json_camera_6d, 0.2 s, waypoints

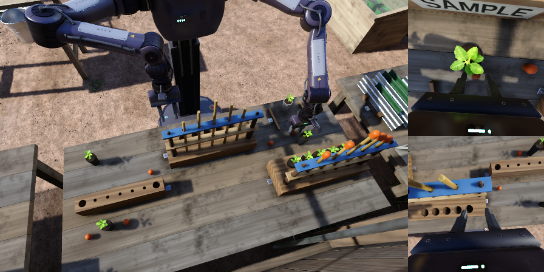R -136 -75 909, 8 74 67, -97 22 -13, 41. L 456 -28 1155, -1 48 88, -97 22 -13, 41. Base. Camera 1780, 1 -47 -88
{"right": {"position": [-0.136, -0.075, 0.909], "rotation": [0.243, 0.638, -0.730, -0.967, 0.223, -0.126], "gripper": 0.041}, "left": {"position": [0.456, -0.028, 1.155], "rotation": [0.254, 0.853, -0.457, -0.967, 0.218, -0.131], "gripper": 0.041}, "base": [0.000, 0.000, 0.000]}

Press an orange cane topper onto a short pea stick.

{"right": {"position": [-0.136, -0.075, 0.909], "rotation": [0.242, 0.638, -0.731, -0.967, 0.224, -0.125], "gripper": 0.041}, "left": {"position": [0.456, -0.019, 1.171], "rotation": [0.253, 0.852, -0.458, -0.967, 0.218, -0.130], "gripper": 0.041}, "base": [0.000, 0.000, 0.000]}
